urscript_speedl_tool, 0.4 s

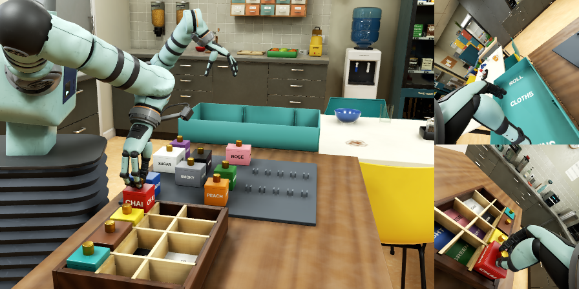R -153 325 831, 3 100 2, -40 3 -92, 10, tips 12 27 106, 19 50 106, 3 50 105. L 15 197 1542, 0 100 0, -99 0 -12, 81, tips 13 10 103, 18 -89 104, 3 -90 105. Base. Camera 438, 0 28 96, 100 -1 0

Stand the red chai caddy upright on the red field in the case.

speedl(in_tool([-0.003, 0.001, 0.058, 0.00, 0.00, 0.00]), a=5) # right
rq_move(255) # right
set_thumb([0.000, 0.000, 0.000]) # right
set_index([0.000, 0.000, 0.000]) # right
set_middle([0.000, 0.000, 0.000]) # right
speedl(in_tool([0.000, 0.000, 0.000, 0.00, 0.00, 0.00]), a=5) # left
rq_move(0) # left
set_thumb([0.000, 0.000, 0.000]) # left
set_index([0.000, 0.000, 0.000]) # left
set_middle([0.000, 0.000, 0.000]) # left
set_base([0.000, 0.000, 0.000])
